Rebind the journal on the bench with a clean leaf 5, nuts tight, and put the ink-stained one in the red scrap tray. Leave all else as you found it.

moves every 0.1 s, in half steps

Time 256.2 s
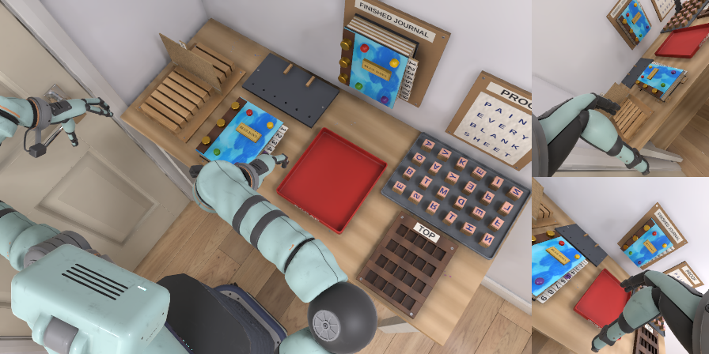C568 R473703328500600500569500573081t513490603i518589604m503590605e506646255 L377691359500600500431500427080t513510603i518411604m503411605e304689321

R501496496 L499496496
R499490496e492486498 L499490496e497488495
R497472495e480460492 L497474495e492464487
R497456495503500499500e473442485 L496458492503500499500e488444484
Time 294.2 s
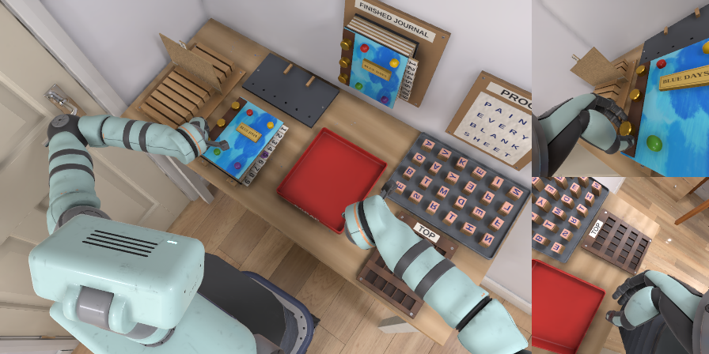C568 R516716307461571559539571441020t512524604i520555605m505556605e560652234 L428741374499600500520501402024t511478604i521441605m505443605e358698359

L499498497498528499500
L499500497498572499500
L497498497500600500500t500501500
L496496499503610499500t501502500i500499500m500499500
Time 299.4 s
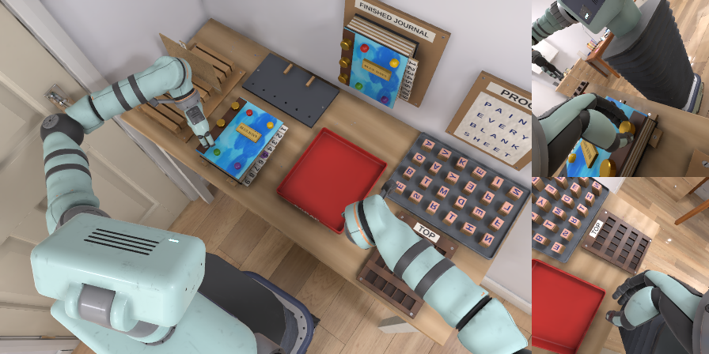C568 R516716307461571559539571441020t512524604i520555605m505556605e560652234 L428741374500600499440500580015t512474604i520446605m505446604e354695358

L499496497502392501500m499508497
L499496497502390501500
L499498497501390498500t503482494
L499498497501392498500t502484494i498509497m500507497e462454473
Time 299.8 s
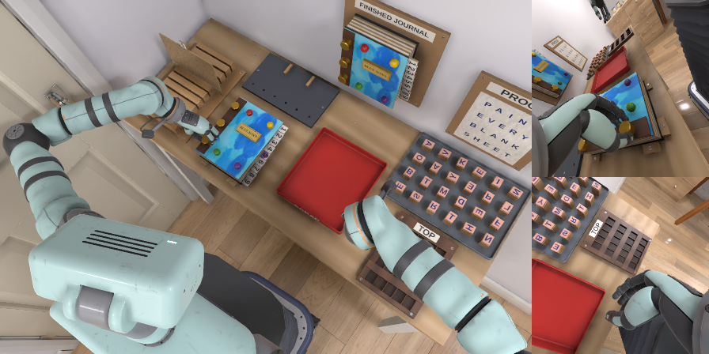C568 R516716307461571559539571441020t512524604i520555605m505556605e560652234 L428741374499600500401499510016t512474604i520446605m504446604e339687349

L499498497500396500500t502484495
L501498496500396500500
L501498496500394500500t502482494i499510497m500508497
L501496498503390499500t503481493
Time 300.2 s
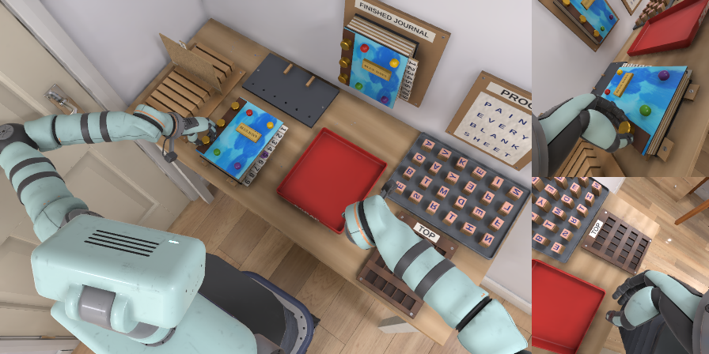C568 R516716307461571559539571441020t512524604i520555605m505556605e560653234 L428741373499600499423498436016t511475604i520446605m505446604e337685348

L500496500503390499500i499510497
L500498500502390501500t503480493
L501498498501390503500
L500496500504404501500t502487496i498507498m500505498
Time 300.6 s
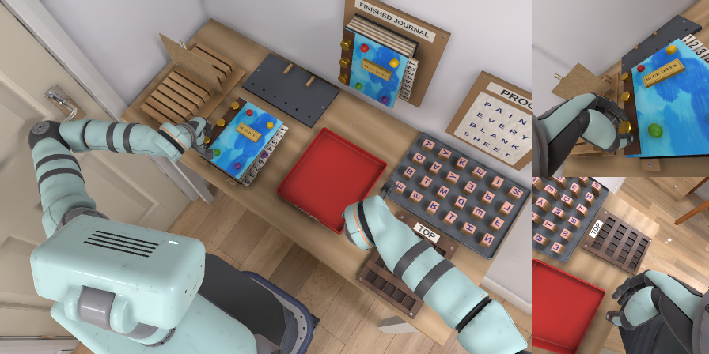C568 R516716307461571559539571441020t512524604i520555605m505556605e560653234 L428741373500600499496499400015t512475604i521446605m505446604e352697356

L500496500504446501500t500497500i500502500m500501500
L500496500501496503500t500501500i500499500m500499500
L497498497499552502500t501501500i500498500m500499500
L497498497498592499500t501501500i500497500m500498500
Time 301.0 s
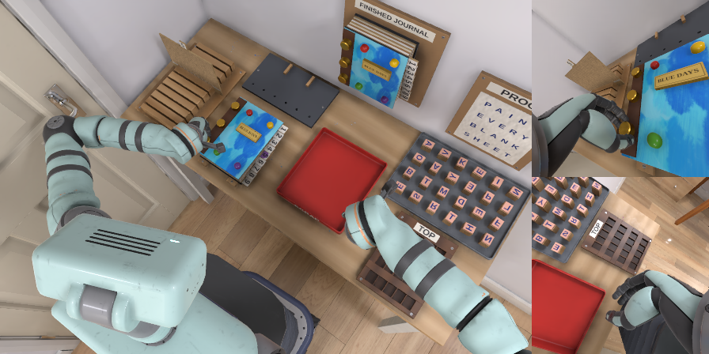C568 R516716307461571559539571441020t512524604i520555605m505556605e560653234 L428741373500600499503499400019t512477604i521445605m505445605e354698357

L498496499500608500500t500502500i500497500m500497500
L500496500503612499500i500498500
L501498498501612498500t500502500
L501496498501610498500
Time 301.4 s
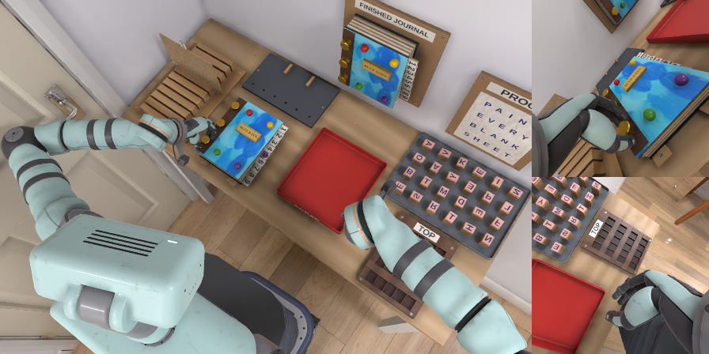C568 R516716307461571559539571441020t512524604i520555605m505556605e560653234 L428742373499600500428499431024t512479604i521442605m505442605e338688348

L500496500501606498500t501502500m500499500e488470492
L499496502499604497500
L499494502499606497500
L500494500499608497500i499499500
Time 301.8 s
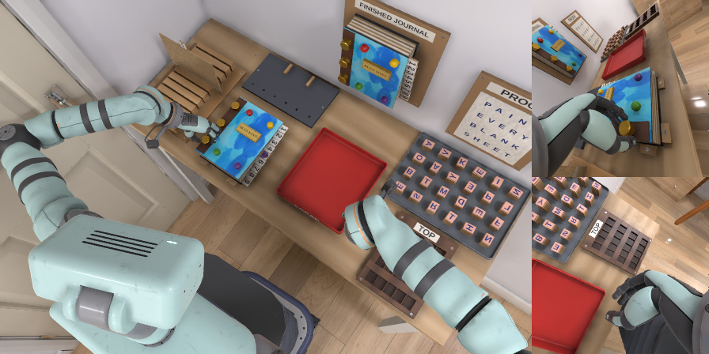C568 R516716307461571559539570441020t512524604i520555605m505556605e560652234 L427741374499600500400499504026t513480604i521442605m505441605e338687349

L501496498499610497500
L501496496500612500500t500496500i500503500m501502501
L501496496500610500500t500495500i500504500m501504500
L501496496500590500500t500495500i500504500m500504500
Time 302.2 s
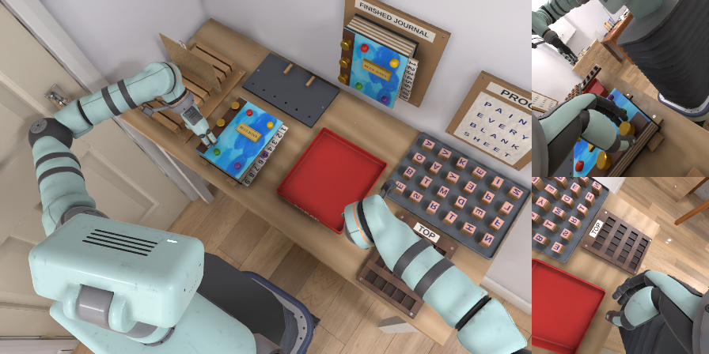C568 R516716307461571559539570441020t512524604i520555605m505556605e560652234 L428741374501600499435501576022t513478604i520443605m505443605e352695357

L501496498501510503500t500499500i499500500m500501500
L499498497501430503500t501483494i499507498m499507497
L495498496502396501500t503469487i498515495m499513494
L497496497502390501500t504472488i498514495
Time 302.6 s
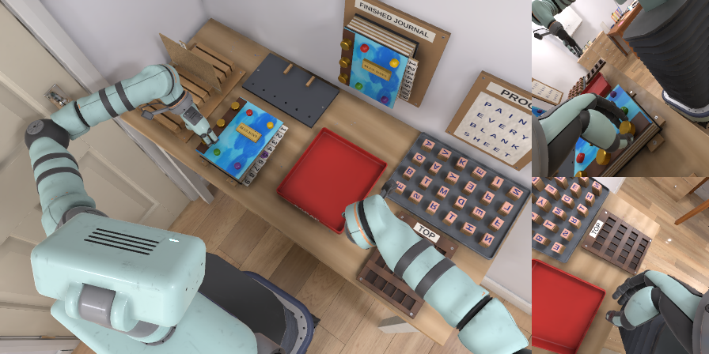C568 R516716307461571559539571441020t512524604i520555605m505556605e560652234 L428741374500600500415500553015t511474604i520445605m505446604e346693353

L499496497500392500500t506473488i498515495
L499498496500392500500t507472487i498516494m500513494
L501498496500394500500t507474488i498515495m501511495e474466481
L502498494500396500500t506478491i497513495m501509496
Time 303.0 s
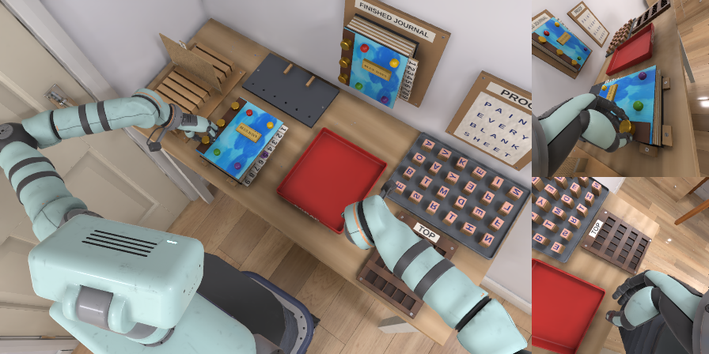C568 R516716307461571559539571441020t512524604i520555605m505556605e560652234 L427741374499600500403499475014t511473604i521445605m504448604e336683347

L502498494500394500500t506481492i497510496m500507497
L502496494500392500500t506484494i498509497m500506498
L503496497503390499500t505485495m500505498
L503496497503390499500t504484494
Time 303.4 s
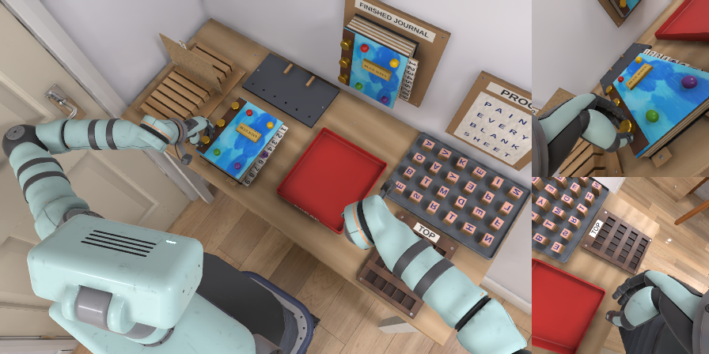C568 R516716307461571559539570441020t512524604i520555605m505556605e560652234 L427741374499600499452499412015t512474604i520445605m505447604e341691350

L503496497502388501500t504482494i498511497m500506498
L504496499501398503500t503486496i499508498m500505498
L504494501504438501500t501496499i499503499m500502499
L504494501504478501500t500501500i500499500m500499500
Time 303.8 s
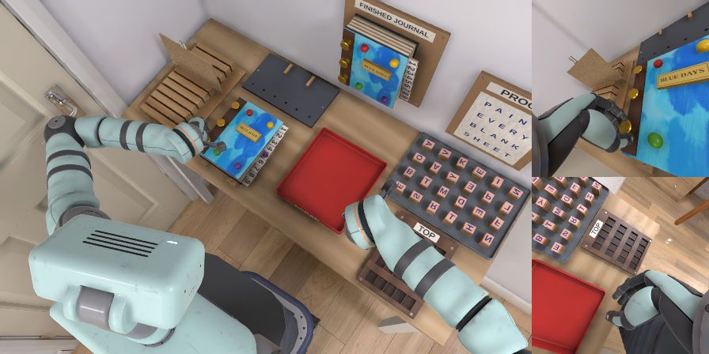C568 R516716307461571559539570441020t512524604i520555605m505556605e560652234 L428741373500600500518500402016t512475604i520445605m504447604e357697359

Lt500501500i500498500m500498500
L500496500t501501500i500498500m500498500
Lt501501500i500497500m500497500
Lt501501500i500498500
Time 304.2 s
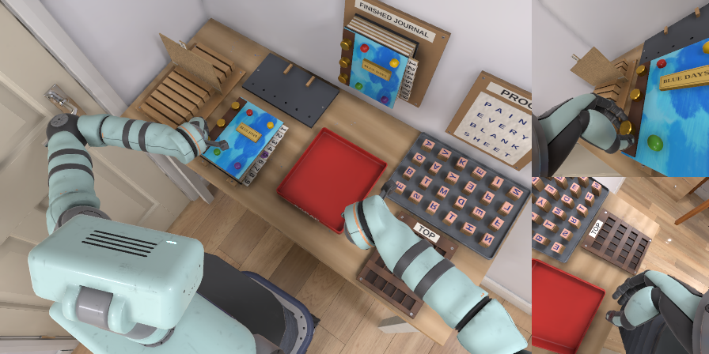C568 R516716307461571559539571441020t512524604i520555605m505556605e560652234 L428741374499600500520500402021t512477604i520442605m504445604e358697360

Lt500501499i500501500
hold
hold
L498496499
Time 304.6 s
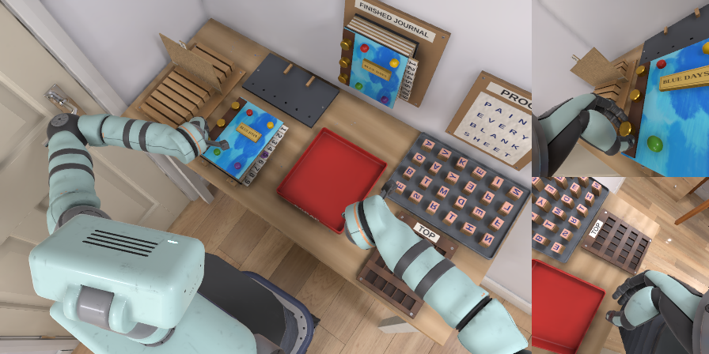C568 R516716307461571559539571441020t512524604i520555605m505556605e560652234 L428741374499600500520500402022t512478603i520443605m504443604e358697360

hold
hold
L499498497498544499500
L497500497498590499500
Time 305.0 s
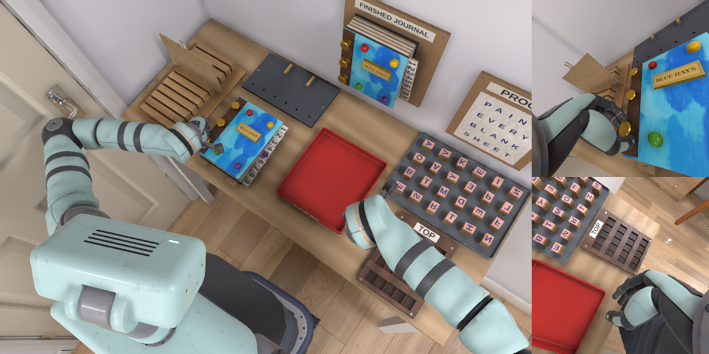C568 R516716307461571559539571441020t512524604i520555605m505556605e560652234 L428741374499600499498499400022t512479603i520443605m504443604e355698358

L496496499501608498500t500501501i500499500
L499494497503612499500t500502501m501499501
L499496497501612498500m501498501
L501498498499612497500i500499500
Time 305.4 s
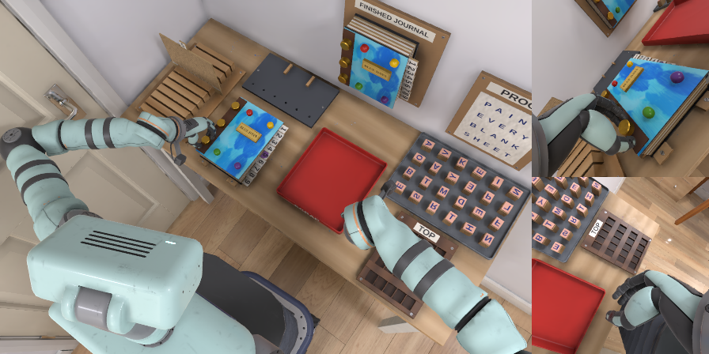C568 R516716307461571559539571441020t512524604i520555605m505556605e560652234 L427742373498600499424498435025t512480604i520442605m505442605e338690348

L502496501501608498500
L499494502501604496500
L499494502499606496500
L500494500499608497500
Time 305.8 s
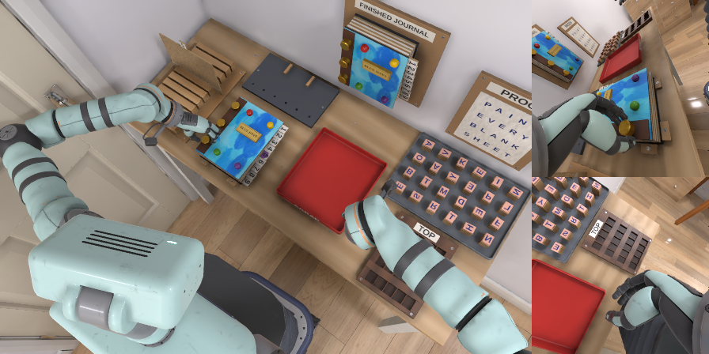C568 R516716307461571559539571441020t512524604i520555605m505556605e560652234 L427741374499600500400499510026t512480604i520441605m505442605e338686348

L501496498499610497500
L501496496499610497500t501498500i500501500m500502500
L501496496500610500500t501495500i500504500m500505500
L501496498502606501500
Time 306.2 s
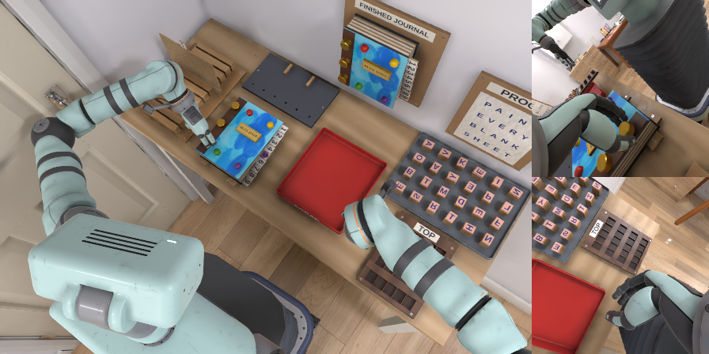C568 R516716307461571559539570441020t512524604i520555605m505556605e559652234 L427741374501600499440501580021t513478604i520444605m505444605e351695356

L501496498502570501500t500496500i500504500m500505500
L501496498501522503500t500501500i500504500m500499500
L499496497501464503500t500498499i499500500m500501499
L496498499501416503500t500492498i499501499m500504498
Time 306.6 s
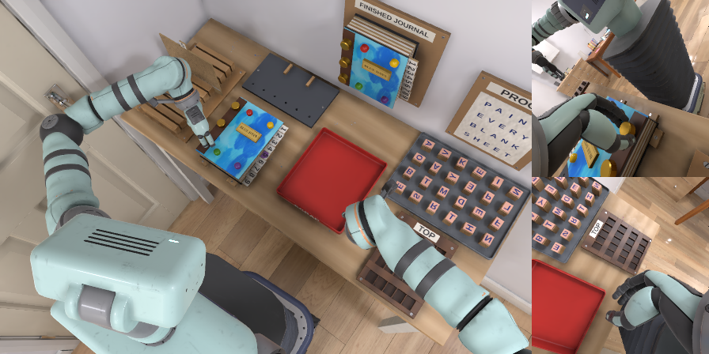C568 R516716307461571559539571441020t512524604i520555605m505556605e559652234 L428741374500600500440500580019t513477604i520445605m505445605e355695358

L496498499500396500500t501488497i499503499m500506498
L498496499500392500500t501487497i499505499m500506498
L499496497500392500500t501489497i499506499
L499498497502390501500m499507497
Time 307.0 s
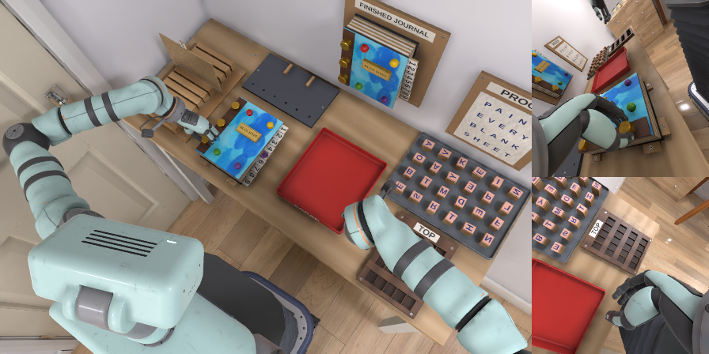C568 R516716307461571559539571441020t512524604i520555605m505556605e560652234 L427741374499600500401499510017t513474604i520444605m506445605e340689350

L499498497502392501500
L499498496501398498500e488482490
L499498496501396498500
L500498500501392498500
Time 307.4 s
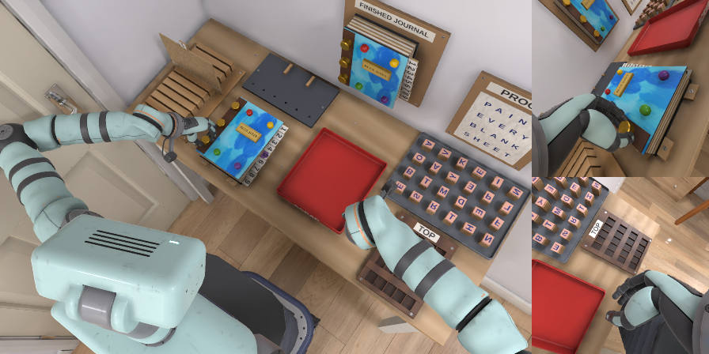C568 R516716307461571559539571441020t512524604i520555605m505556605e560653234 L427741373499600499423498436016t514474604i520445605m505446605e337684347

L500496500503390499500
L500496500502390501500
L500496500502390501500t499490497m500505499
L500496500504394501500
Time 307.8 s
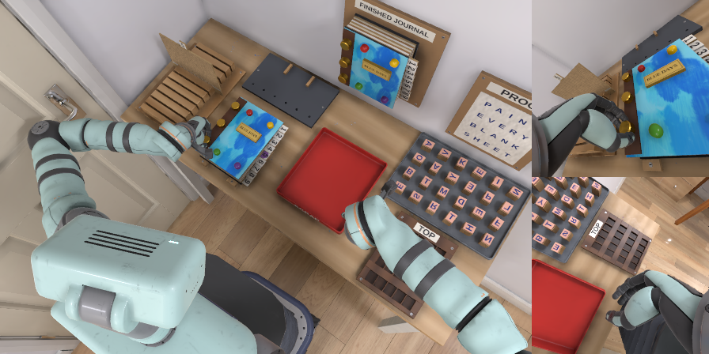C568 R516716307461571559539571441020t512524604i520555605m505556605e560653234 L428741373500600499496499400016t514475604i520445605m505446605e349696355

L500492500504430501500
L500486500
L496480499
L497474497t499493498i500503499m501504499
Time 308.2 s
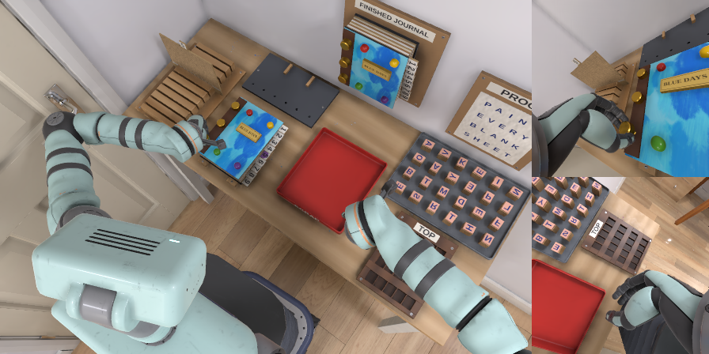C568 R516716307461571559539571441020t512524604i520555605m505556605e560653234 L428738374500600500517500401017t513475604i519446605m505446605e357695360

L499478497m501503499
hold
Lm500504498
hold
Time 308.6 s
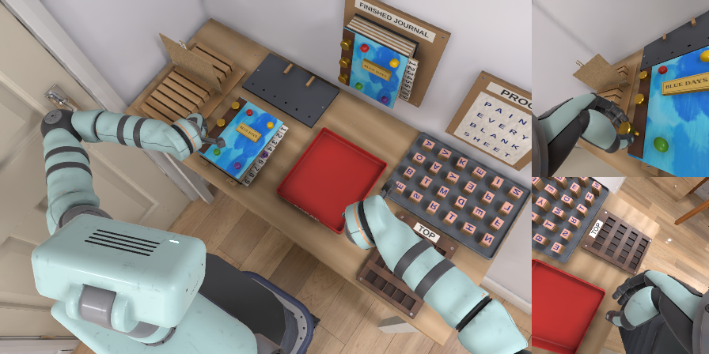C568 R516716307461571559539571441020t512524604i520555605m505556605e560653234 L428737374500600500517500401017t512476604i520445605m506445605e357693360

L500496500
L508484513500512500500
L520468529500528500500
L529472541502536501500e500522494
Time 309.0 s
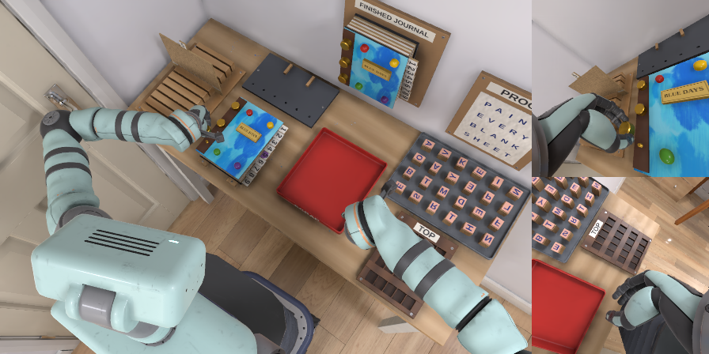C568 R516716307461571559539571441020t512524604i520555605m505556605e560653234 L431733378500600500503500400017t512476604i520445605m506445605e357693360

L535486549502538501500t501492498i499504499
L540496559500538500500t501490497m500506498
L548502567501538498500t501489497i499505498
L554506574501536498500
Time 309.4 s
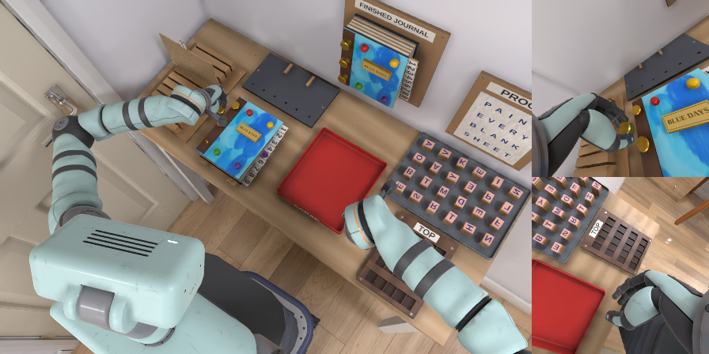C568 R516716307461571559539570441020t512524604i520555605m505556605e560652234 L440733393499600499474499403017t512475604i520446605m506446605e360700360

L557508579503536499500m499506498
L557510579503538499500
L558514577503538499500
L554514574503538497500
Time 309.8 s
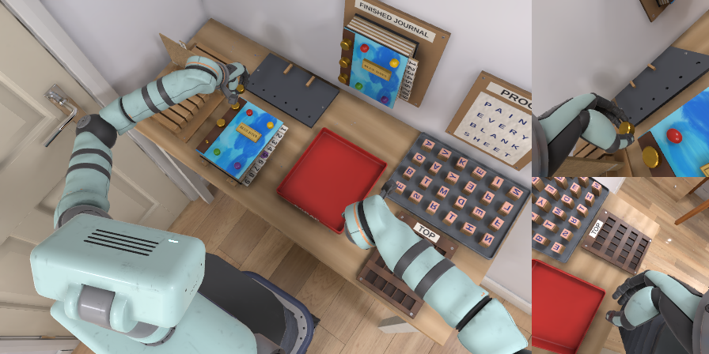C568 R516716307461571559539570441020t512524604i520555605m505556605e560652234 L453736410499600500448499415017t512475604i520446605m505446605e371704362

L550516568501538498500
L545518558501538498500
L538522547503538499500
L530530537503538499500
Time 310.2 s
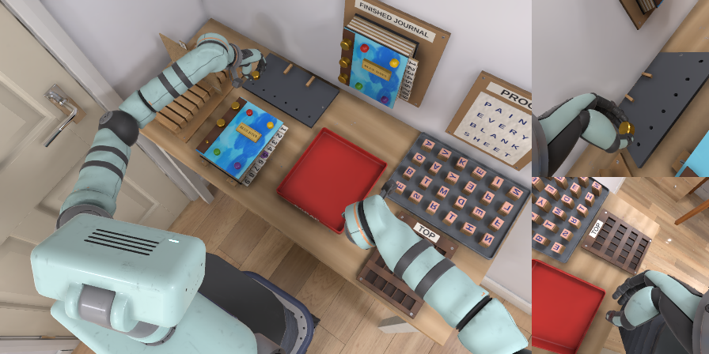C568 R516716307461571559539570441020t512524604i520555605m505556605e560652234 L462741423499600500426499433017t512475604i520446605m505446605e385705364

L525540529503536499500
L517544520503532499500
L510544514501528498500
L506528506501518498500
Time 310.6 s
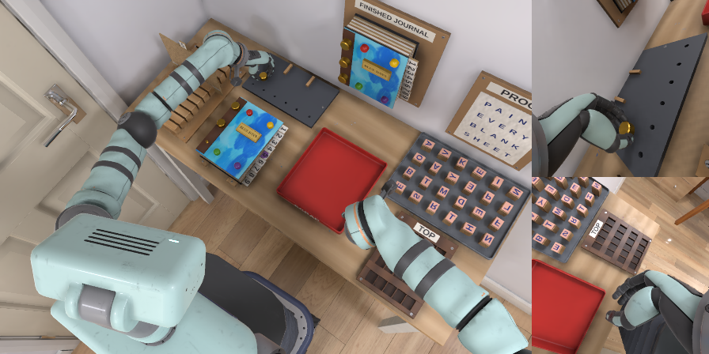C568 R516716307461571559539571441020t512524604i520555605m505556605e560652234 L466751428500600500412500452017t512475604i520446605m505446605e395706363

hold
hold
hold
Lt501491498m500505498
